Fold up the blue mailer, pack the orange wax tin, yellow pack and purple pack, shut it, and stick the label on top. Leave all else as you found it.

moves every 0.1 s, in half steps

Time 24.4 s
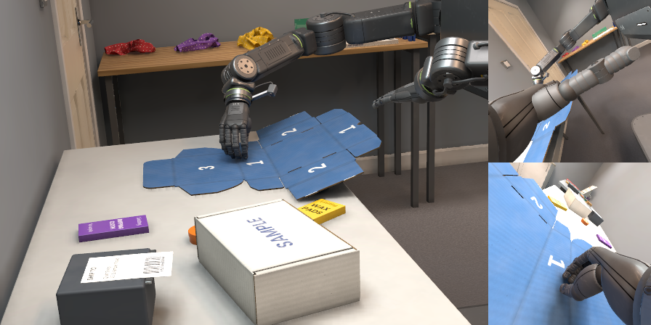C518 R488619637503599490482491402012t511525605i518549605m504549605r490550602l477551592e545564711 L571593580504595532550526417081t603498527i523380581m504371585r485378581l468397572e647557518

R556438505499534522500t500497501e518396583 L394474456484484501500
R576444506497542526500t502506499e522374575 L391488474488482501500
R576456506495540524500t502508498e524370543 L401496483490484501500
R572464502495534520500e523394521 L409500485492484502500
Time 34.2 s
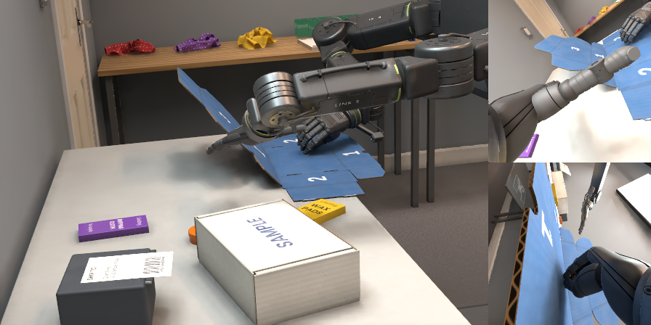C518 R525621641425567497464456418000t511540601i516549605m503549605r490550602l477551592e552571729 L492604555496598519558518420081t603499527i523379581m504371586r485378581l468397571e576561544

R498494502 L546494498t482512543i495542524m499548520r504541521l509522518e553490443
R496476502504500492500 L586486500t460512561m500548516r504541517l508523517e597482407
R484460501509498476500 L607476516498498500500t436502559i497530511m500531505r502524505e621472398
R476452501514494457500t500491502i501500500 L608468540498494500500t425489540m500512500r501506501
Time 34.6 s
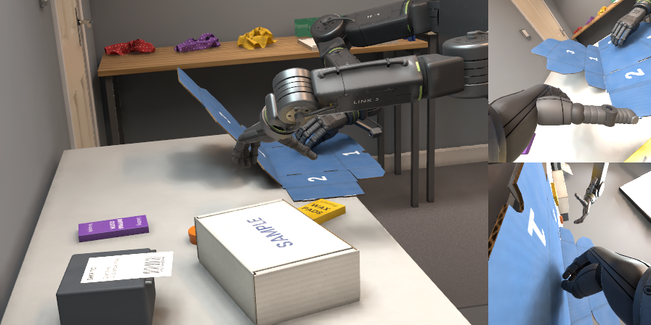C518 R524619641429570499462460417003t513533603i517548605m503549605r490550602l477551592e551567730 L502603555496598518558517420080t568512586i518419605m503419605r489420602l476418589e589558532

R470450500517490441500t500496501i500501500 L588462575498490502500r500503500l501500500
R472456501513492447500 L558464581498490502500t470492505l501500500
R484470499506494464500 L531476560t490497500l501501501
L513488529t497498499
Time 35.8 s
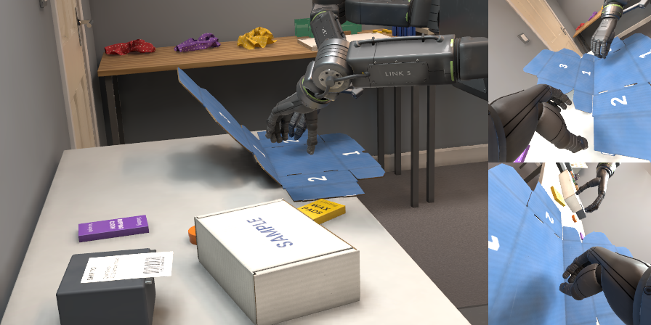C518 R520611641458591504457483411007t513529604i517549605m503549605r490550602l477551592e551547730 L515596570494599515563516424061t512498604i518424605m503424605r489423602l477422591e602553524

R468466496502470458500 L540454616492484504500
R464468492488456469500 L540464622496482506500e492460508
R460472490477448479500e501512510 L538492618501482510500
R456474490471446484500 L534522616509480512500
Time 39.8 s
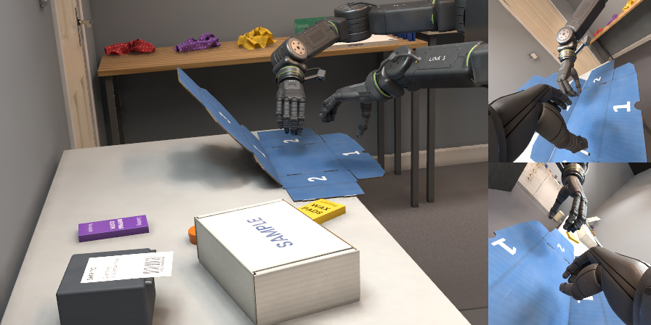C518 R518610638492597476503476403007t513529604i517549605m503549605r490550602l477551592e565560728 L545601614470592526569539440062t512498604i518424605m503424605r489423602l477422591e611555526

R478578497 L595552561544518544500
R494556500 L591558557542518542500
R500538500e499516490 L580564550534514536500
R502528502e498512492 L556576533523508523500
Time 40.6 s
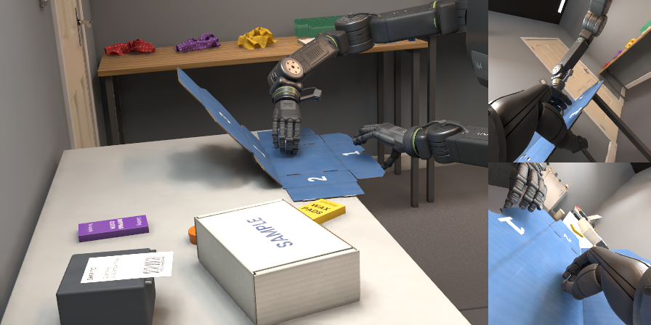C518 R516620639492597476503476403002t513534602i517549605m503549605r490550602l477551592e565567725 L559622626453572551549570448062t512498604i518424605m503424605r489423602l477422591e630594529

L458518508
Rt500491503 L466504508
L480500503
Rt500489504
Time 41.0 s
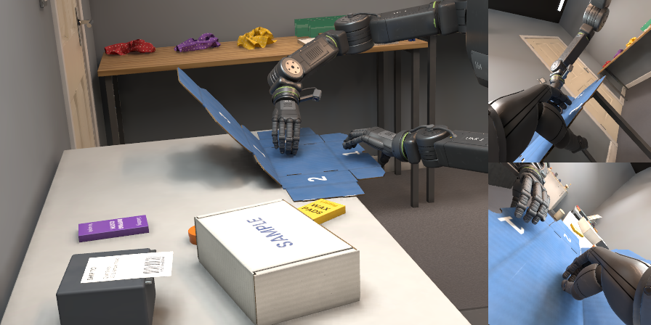C518 R516620639492597476503476403002t513534602i517549605m503549605r490550602l477551592e565567725 L554623628453572551549570447062t512498604i518424605m503424605r489423602l477422591e626596531

Rt500488504
Rt500488504
Rt500487504
Rt500486503
Rt500486503
Rt500485503 L494502498
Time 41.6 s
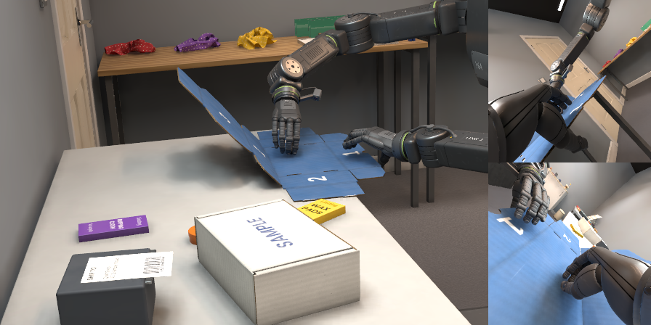C518 R516620639492597476503476403004t513533603i517549605m503549605r490550602l477551592e565567725 L554623627452572551549570448062t512498604i518424605m503424605r489423602l477422591e626596531

Rt500484503
hold
Rt500483503
Rt500483504
Rt500483504
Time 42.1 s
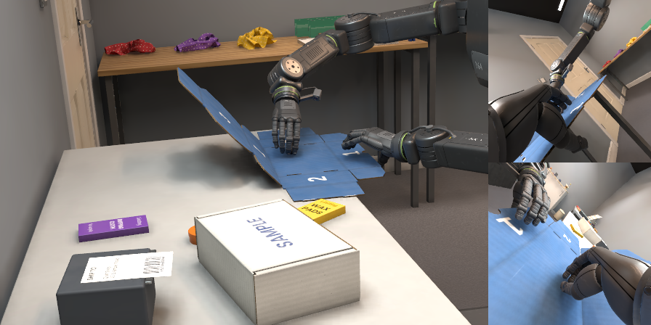C518 R516619639491597476503476403005t513532604i517549605m503549605r490550602l477551592e565567725 L554623627452572551549570448062t512498604i518424605m503424605r489423602l477422591e626596531

Rt500482504
L496488498498500498500
Rt500481503 L494468496494500496500
L490448495492502492500
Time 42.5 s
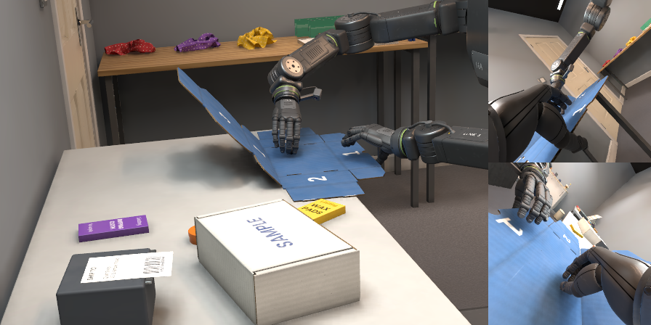C518 R516619638491597476503476403005t513532605i517549605m503549605r490550602l477551592e565567725 L554620627453573550550568447062t513498604i518424605m503424605r489423602l477422591e624594530

Rt500480502 L486436493489500489500
L480434491487500487500
L471436488485500485500
L461442486483502485500t497496501e444388493
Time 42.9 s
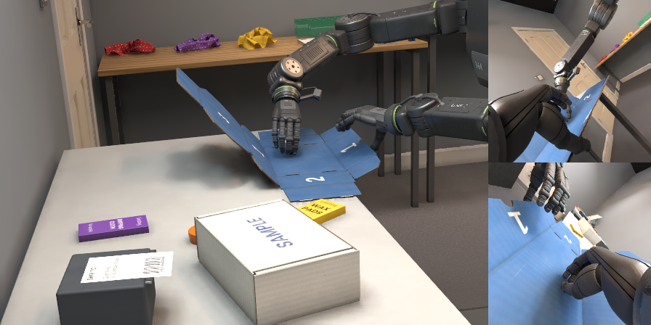C518 R516619638491597476503476403005t512532604i517549605m503549605r490550602l477551592e565567725 L551610625459580544555561442065t515501604i518424605m503424605r489423602l477422591e616579527

R502524500t501479503 L453448484485502487500t496495501e448390501
L447456481485500487500t496494501
Rt502478503 L439466481487498489500t495494500
L435476481487496489500t494495500
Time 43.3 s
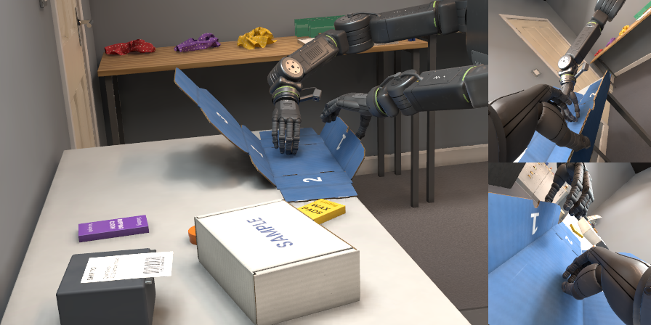C518 R516620638491597475503476403004t511532603i517549605m503549605r490550602l477551592e565567724 L543604622465585538559552438061t516498605i518424605m503424605r489423602l477422591e608563528

Rt504477503 L431486478488492491500
L431498480490488491500t493497499
L433510481490484491500t492497499
Rt505476504 L445516485492486494500t491498499
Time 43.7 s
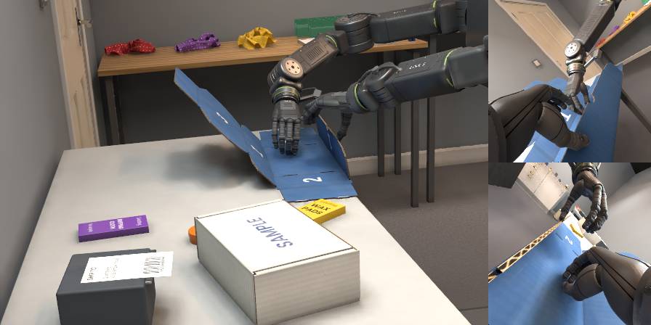C518 R516620638491597475503476403004t511532603i517549605m503549605r490550602l477551592e565567724 L533604619467589532565546439059t516496605i518424605m503424605r489423602l477422591e602555531

L464512490t491499499
Rt506476504 L494504498500500502500t491500499
L526490507504510504500
Rt507476503 L551486515506516508500t493500500
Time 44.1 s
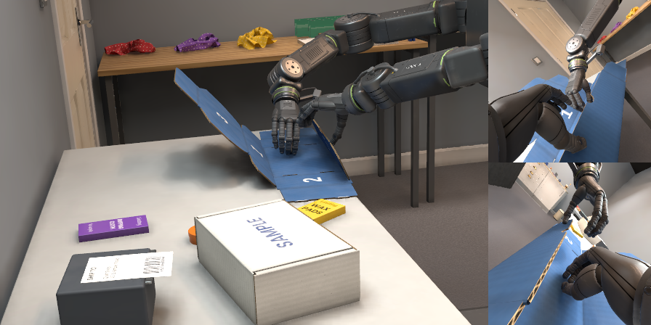C518 R516620638491597475503476403005t511532603i517549605m503549605r490550602l477551592e565567724 L532604619467589531565545439061t510497604i518424605m503424605r489423602l477422591e601555532

L567488519508516508500
Rt507475503 L573500522509514511500
Rt508475504 L575510520511508511500t499498500
L562500511506502506500t501498500
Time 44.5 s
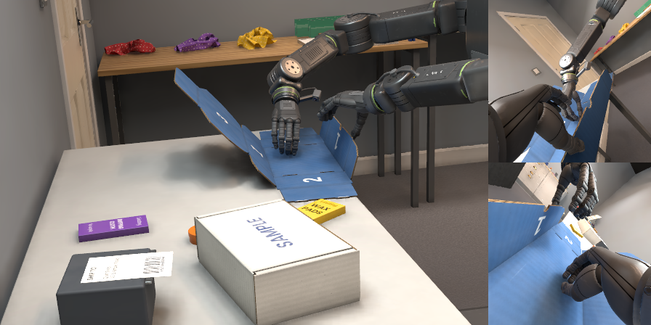C518 R516620638491597475503476403005t512531603i517549605m503549605r490550602l477551592e565567724 L544604622464585538558552438061t507497604i518424605m503424605r489423602l477422591e607560528

L540474494496496496500t503499500
Rt508475504e502514498 L511444479483490481500t505501500e500400498
Rt509475503 L486424467472484468500
L478428467470484468500t503501500
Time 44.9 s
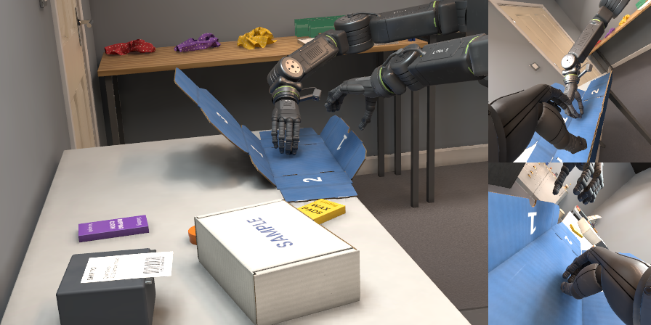C518 R516619638491597475503476403005t512531604i517549605m503549605r490550602l477551592e565567724 L546595618471592528567540437061t511498604i518424605m503424605r489423602l477422591e609551527

Rt509475503 L481452477479488479500
Rt509475503
hold
Rt510474503
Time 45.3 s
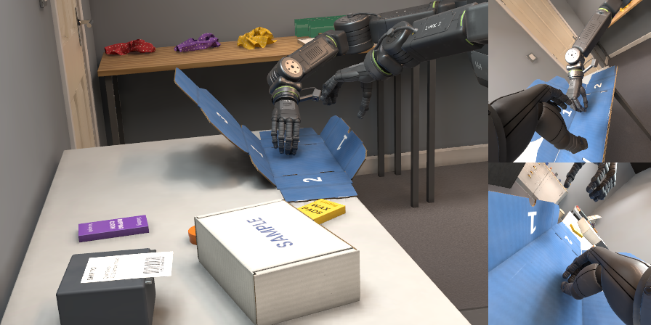C518 R515619638491597475503476403005t512532603i517549605m503549605r490550602l477551592e565567724 L544591615476595521572531438062t512498604i518424605m503424605r489423602l477422591e608539529

L500500502
hold
Rt510474503
L502500504
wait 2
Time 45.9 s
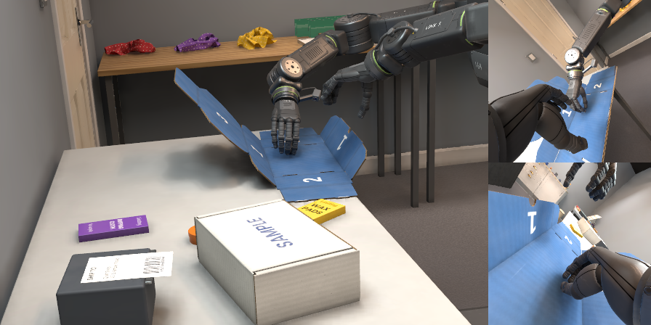C518 R515619638491597475503476403005t512532604i517549605m503549605r490550602l477551592e565567724 L545591616476595520572531438062t512498604i518424605m503424605r489423602l477422591e608539529

hold
R506520502 L474500467495488490500
R506514502t510473502 L447498433491476482500
R506510502 L427498404487466473500
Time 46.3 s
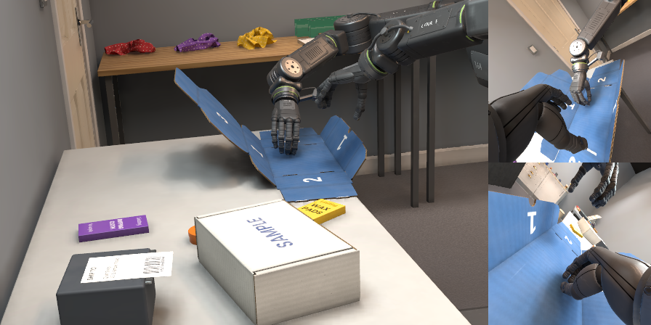C518 R515619638491597476503476403006t513530604i517549605m503549605r490550602l477551592e565567724 L540591609481597516578525442062t512498604i518424605m503424605r489423602l477422591e608537530

R506506502 L423502396485464471500
R506506504t508476502 L423516396485464471500e485496511
Rt506479502 L425532398485464473500
Rt504483502 L427546400485464473500
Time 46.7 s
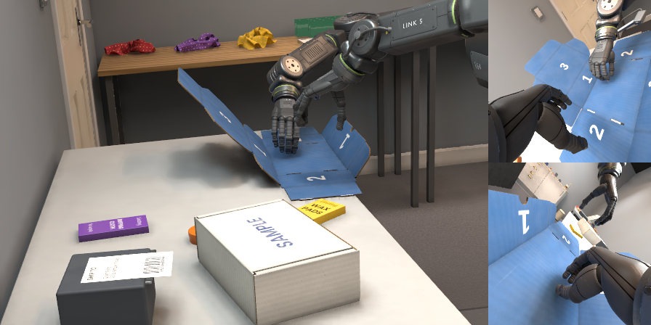C518 R516619638492597476503476403013t517523605i517549605m503549605r490550602l477551592e565567725 L529593594493599508590509456062t512498604i518424605m503424605r489423602l477422591e607535531

Rt502486502 L427552398485464473500
Rt501488502 L429556398485464473500
Rt500489502 L431556404485466475500
Rt499491502 L448560429487474481500e452524534
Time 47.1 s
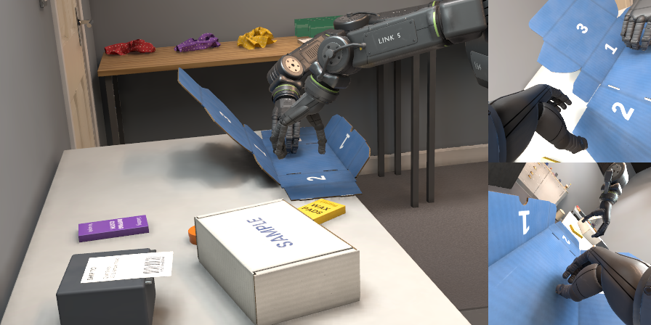C518 R516619638492597476503476403013t517524605i517549605m503549605r490550602l477551592e565567725 L518602577508600500597492475062t512498604i518424605m503424605r489423602l477422591e600538535

Rt499491502 L468564456491484488500e465522526
Rt498492501 L485568479
Rt497493501 L494566492
Rt497494501 L498554498e490536501
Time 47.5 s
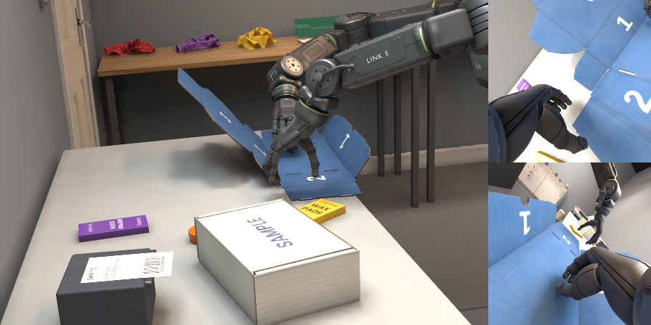C518 R516619638492597476503476403011t516525606i517549605m503549605r490550602l477551592e565567725 L513614571514599497597486482062t512498604i518424605m503424605r489423602l477422591e595542539

Rt496495501 L500540500e496532498
Rt496495501 L502528500
Rt495496501 L502524502
L500516502
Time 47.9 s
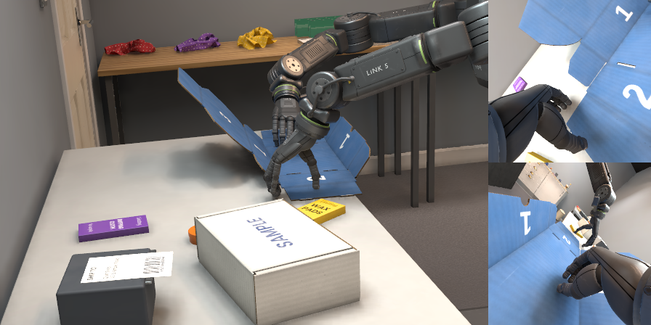C518 R516619638492597476503476403010t515526606i517549605m503549605r490550602l477551592e565567725 L514619571514599497597486482062t512498604i518424605m503424605r489423602l477422591e594546538

Rt494497500
Rt494497500
Rt493498500
Rt494498500
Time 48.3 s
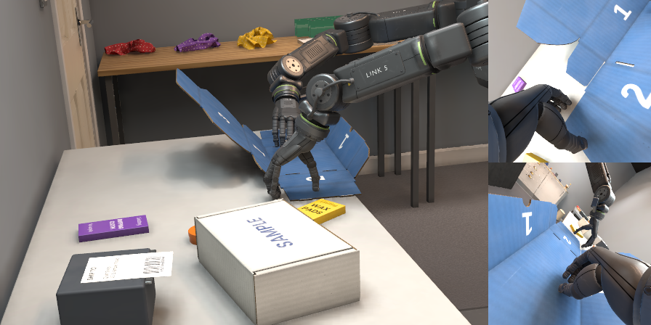C518 R516619638492597476503476403009t513528605i517549605m503549605r490550602l477551592e565567725 L513619571514599497597486482061t512498604i518424605m503424605r489423602l477422591e594547539

hold
Rt496498500 Lm500499500
hold
Rt498497500
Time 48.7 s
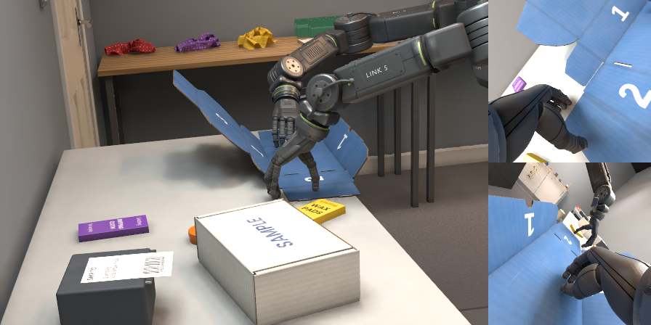C518 R516619638492597476503476403007t510529605i517549605m503549605r490550602l477551592e565567725 L513619571514599497597486482061t512498604i518424605m503424605r489423602l477422591e594547539

R502508500500498500500t499497500 L502500500
R506508500500494500500 L506502500m500498500
R510506499500492500500t500497500 L510502501
R514506499500490500500t501496501 L514502501
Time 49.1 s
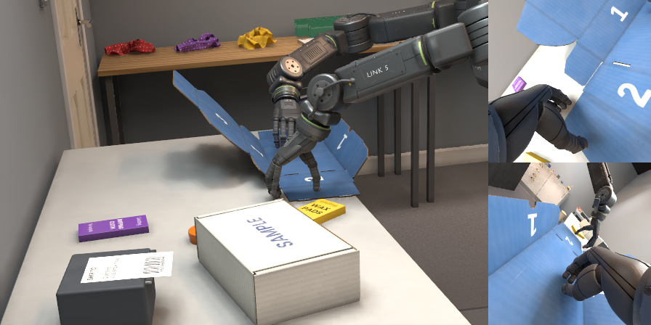C518 R517619638492597476506476403007t508530604i517549605m503549605r490550602l477551592e565567725 L514619571513599497597486482063t512498604i518423605m503422605r489423602l477422591e595546538

R514506499498490500500t503496501 L518502501500498500500
R512504501 L526502501500496500500m500501501
R510504501t507497501 L536502502500492500500
R508504500500498498500t508497502 L542502502500490498500m500502501
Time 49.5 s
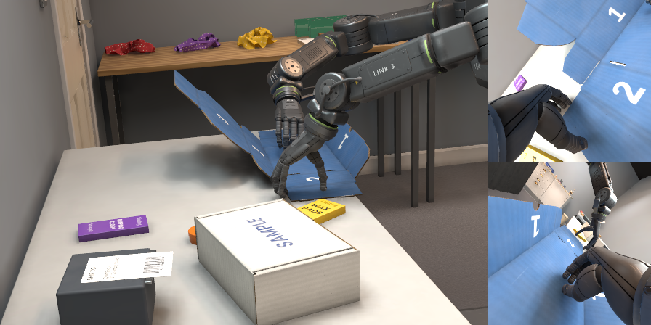C518 R518619638493597475509476403007t508529604i517549605m503549605r490550602l477551592e565568725 L517619571513599497598487484063t512498604i518423605m503421605r489423602l477422591e597545536

Rt509497502 L542504502500490498500m501503500
L530504502500492498500m501504500
R502506500t507496501
hold
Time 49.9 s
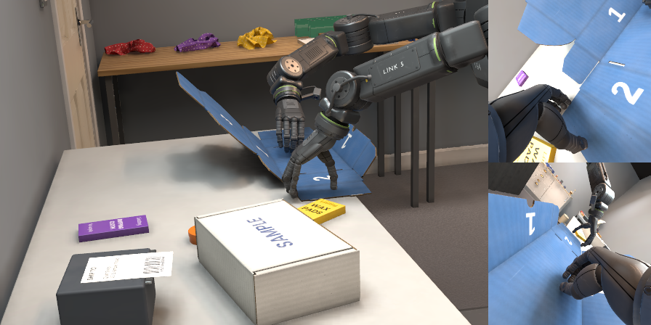C518 R518619638494597475509476403006t513530604i517549605m503549605r490550602l477551592e565568725 L522619571513599498599487489062t512498604i517422605m504424605r489423602l477422591e600545534

L504502500i501502500
Li501503500
Lm499502500
R504508500 L502494500
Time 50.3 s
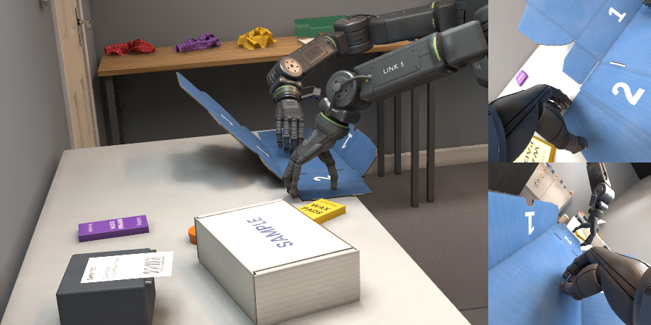C518 R518619638494597475509476403006t514530604i517549605m503549605r490550602l477551592e565568725 L522619571513599498599487489061t512498604i518423605m504424605r489423602l477422591e600545534

R504512500t503495502 L498482500i500503501
R504518500t502495502 L498456500m500500501
R504522500t502494502 L500426500i500501500m500498500
Rt501494502 L518410503i500499500
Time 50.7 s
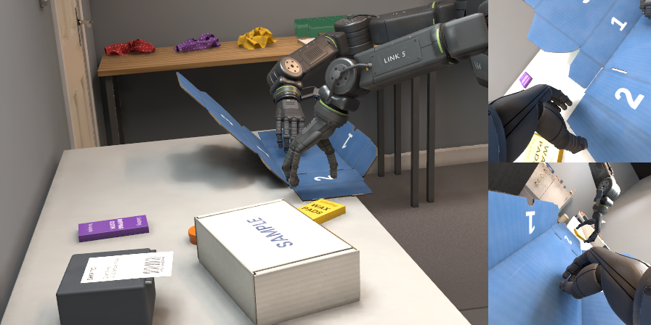C518 R518619639493597475509476403004t514532604i517549605m503549605r490550602l477551592e565568725 L522612571513599498598487489060t512498604i518426606m503424606r489423602l477422591e601543533

R504522498t501492502 L542408506i500498500
R504522496 L568416509
Rt501490502 L587424513
L578442510
